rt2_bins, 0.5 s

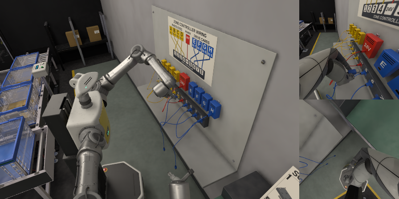R 460 -406 981, -25 89 -38, 38 -27 -89, 10, tips 16 32 134, 16 70 135, 7 46 80, -11 44 71. L 597 104 1083, 60 7 -80, 26 -96 10, 1, tips 16 -38 134, 17 -62 135, 7 -48 68, -12 -47 60. Base. Camera 365 -898 1856, 5 80 -60, 99 -14 -10

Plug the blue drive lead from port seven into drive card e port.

0 128 128 128 128 128 128 231 128 128 128 128 128 128 128 128 128 128 128 128 185 141 118 143 131 128 255 127 127 127 128 128 128 128 128 128 128 128 128 128 128 128
